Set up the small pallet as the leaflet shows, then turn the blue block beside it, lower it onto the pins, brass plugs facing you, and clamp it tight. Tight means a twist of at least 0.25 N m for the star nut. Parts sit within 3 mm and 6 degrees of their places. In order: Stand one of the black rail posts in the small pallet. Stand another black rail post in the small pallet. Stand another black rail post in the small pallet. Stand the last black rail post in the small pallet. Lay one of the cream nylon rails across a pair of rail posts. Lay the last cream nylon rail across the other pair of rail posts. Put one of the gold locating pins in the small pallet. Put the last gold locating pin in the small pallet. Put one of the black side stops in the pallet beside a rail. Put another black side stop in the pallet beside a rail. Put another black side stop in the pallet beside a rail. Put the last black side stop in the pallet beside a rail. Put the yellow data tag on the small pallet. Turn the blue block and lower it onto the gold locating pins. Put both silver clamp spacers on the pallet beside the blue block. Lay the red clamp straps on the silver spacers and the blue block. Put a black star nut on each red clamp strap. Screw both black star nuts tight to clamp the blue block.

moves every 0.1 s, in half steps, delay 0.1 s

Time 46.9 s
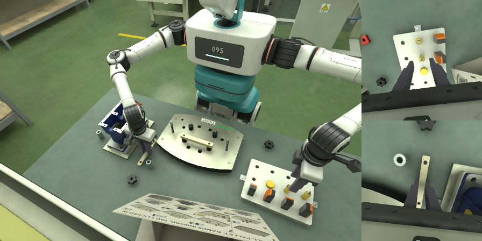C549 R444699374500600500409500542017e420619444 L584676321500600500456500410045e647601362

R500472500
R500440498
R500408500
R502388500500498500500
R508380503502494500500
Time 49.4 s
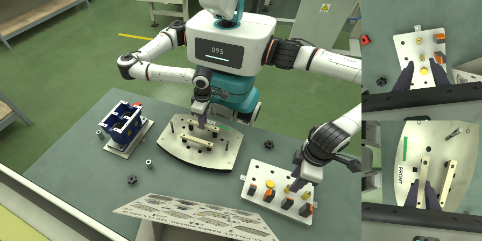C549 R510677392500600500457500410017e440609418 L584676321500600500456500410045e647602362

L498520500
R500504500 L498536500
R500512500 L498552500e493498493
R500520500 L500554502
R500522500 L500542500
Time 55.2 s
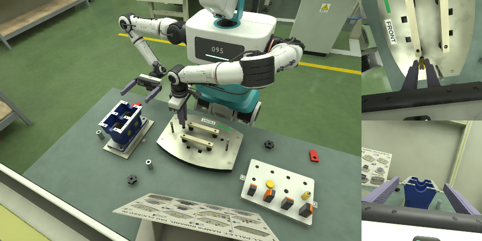C549 R429659426459490409409495542128e422608519 L488678401500600500456500410019e544583360

R501532492508502487500
R501514496
hold
hold
hold
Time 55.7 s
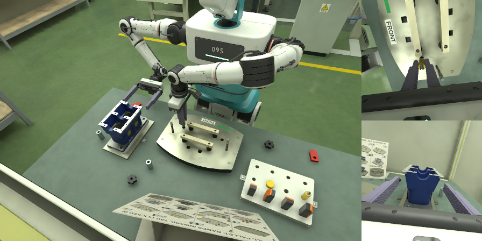C549 R429667425456500410410500544128e422610518 L488678401500600500456500410019e544583360

L500506500
L500514500
L500520500
L500524500
L500522500
L498516500
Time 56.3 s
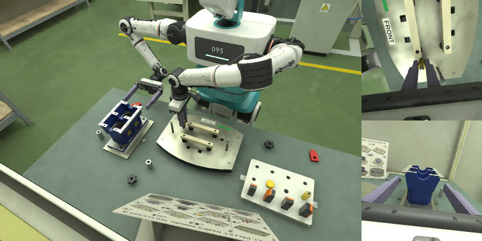C549 R429667425456500410410500544128e422610518 L488683401500600500456500410019e543585360

L500508498
hold
hold
L500500500500500500514
hold
hold
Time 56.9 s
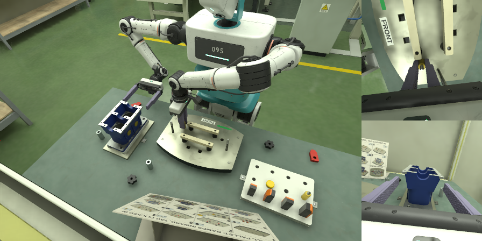C549 R429667425456500410410500544128e422610518 L488685401500600500456500410019e542586360

hold
hold
hold
L500490500
L500470500
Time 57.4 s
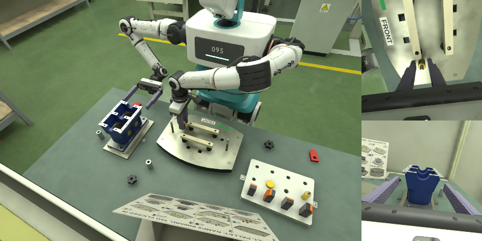C549 R429667425456500410410500544128e422610518 L488685401500600500456500410033e542586360

L502442498
L505418497
L527420480500500500503
L564444450
L589470428500500498507e604474452
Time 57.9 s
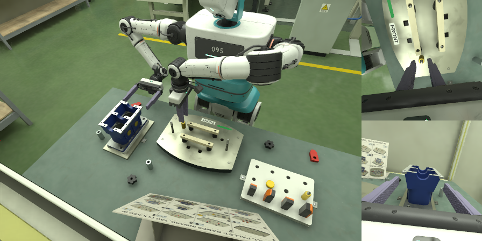C549 R429667425456500410410500544128e422610518 L490669399499600500456500410033e549578358

L600488421e616486454
L602496422e621498459
L602500422e626506467
L602502420e628512478
L602504420e631520488
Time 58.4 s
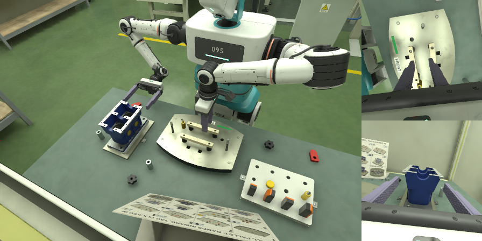C549 R429667425457500410410500543128e422610518 L516664378499600500456500410040e582575346

L602504420e629524500
L602504420e630532510
L602504420e626536522
L605504418e617538533
L603502418e608542540
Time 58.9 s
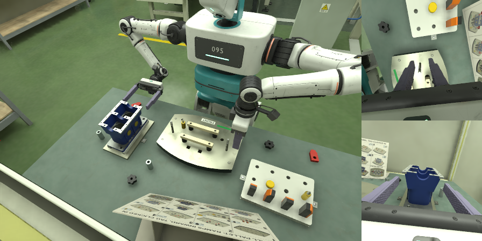C549 R429667425457500410410500543128e422610518 L544665356499600500456500410040e618583347

L602504420e593544544
L602504420498500498503e580546546
L605502418e568544546
L605504418498500498504e553536542
L603506418
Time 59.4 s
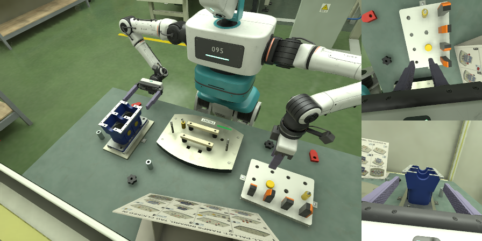C549 R429667425457500410410500543128e422610518 L572665334499600500456500410040e644596360

L600516421
L593530426
L570542445
L534548473
L509538493
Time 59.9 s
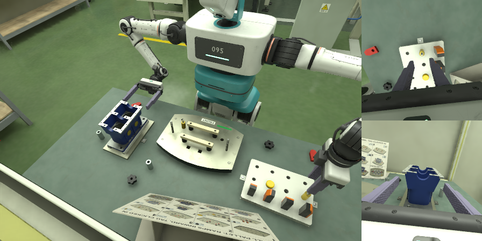C549 R429667425456500410410500544128e422610518 L596671315499600500456500410044e651603367

L502518498
hold
L500500500
hold
L500508500
L500520500
